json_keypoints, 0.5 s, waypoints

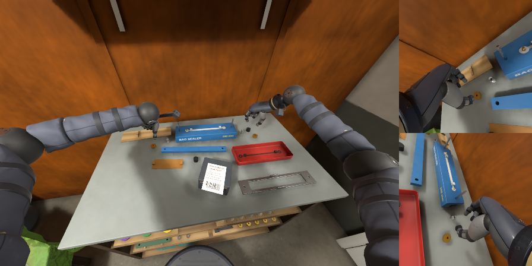R 686 -281 109, 12 -3 -99, 56 82 4, 24, tips 15 20 124, 15 74 126, 7 43 74, -10 40 66, -22 39 59. L 612 222 98, 0 15 -99, -95 -32 -5, 24, tips 15 -20 124, 15 -74 126, 6 -44 74, -10 -40 66, -21 -39 60. Base. Head 0 43. Camera 133 0 546, 73 0 -68, 0 -100 0
{"right": {"points": [671.3, -277.2, 228.4, 673.9, -299.2, 108.5, 698.5, -263.3, 110.3], "thumb": [14.8, 19.9, 124.5], "index": [14.8, 73.8, 125.9], "middle": [6.5, 43.1, 74.0], "ring": [-9.9, 40.0, 66.1], "little": [-21.6, 39.0, 59.3]}, "left": {"points": [612.7, 203.4, 216.9, 591.7, 214.8, 97.3, 633.1, 228.8, 99.3], "thumb": [15.1, -19.9, 124.3], "index": [15.1, -73.6, 125.7], "middle": [6.4, -43.5, 74.1], "ring": [-9.7, -40.3, 66.0], "little": [-21.3, -38.9, 59.7]}, "base": [0.0, 0.0, 0.000], "head": [-0.001, 0.751]}

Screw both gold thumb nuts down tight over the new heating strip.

{"right": {"points": [658.9, -312.8, 166.8, 673.6, -336.3, 48.0, 690.7, -296.4, 50.2], "thumb": [14.9, 20.2, 124.4], "index": [14.7, 73.8, 125.8], "middle": [6.4, 43.3, 73.4], "ring": [-10.0, 39.9, 66.1], "little": [-21.1, 39.0, 58.8]}, "left": {"points": [605.0, 221.2, 166.8, 582.1, 237.4, 48.1, 623.3, 252.4, 50.3], "thumb": [15.2, -19.6, 124.4], "index": [15.1, -72.9, 125.6], "middle": [6.3, -42.9, 73.7], "ring": [-9.8, -39.9, 65.5], "little": [-21.1, -38.9, 59.7]}, "head": [0.001, 0.751]}
